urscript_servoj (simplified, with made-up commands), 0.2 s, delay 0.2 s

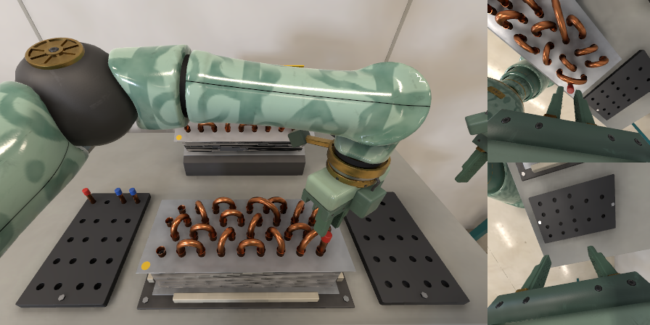R joints 108 76 -87 103 -130 126 -108, 444 -436 223, -1 0 -100, 100 1 -1, 70. L joints 115 -12 -95 82 138 -102 -25, 385 -141 212, 0 0 -100, 51 -86 0, 21. Torso joints 282. Base. Head 0 41. Camera 173 -1 526, 76 0 -65, 0 -100 0
right: servoj([1.8870, 1.3346, -1.5195, 1.8000, -2.2658, 2.1981, -1.8777])
right: rq_move(92)
left: servoj([2.0127, -0.2104, -1.6522, 1.4287, 2.4088, -1.7786, -0.4382])
left: rq_move(206)
set_torso([0.282])
set_base([0.000, 0.000, 0.0000])
set_head([-0.0006, 0.7085])

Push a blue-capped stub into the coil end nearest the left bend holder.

left: servoj([2.0473, 0.0152, -1.6684, 1.5845, 2.4314, -1.7830, -0.3790])
left: rq_move(199)
set_base([0.000, 0.000, 0.0001])
